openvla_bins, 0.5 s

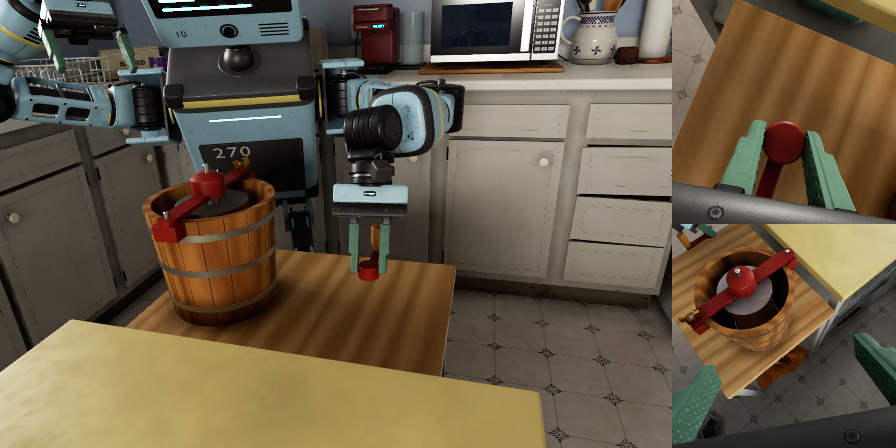R -419 -280 851, 42 89 -17, -71 21 -67, 110. L 50 62 737, -4 100 -4, -99 -3 14, 31. Base. Camera 477, -5 -92 -40

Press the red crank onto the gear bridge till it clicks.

128 128 128 128 128 128 255 61 65 135 129 129 128 0 128 128 128
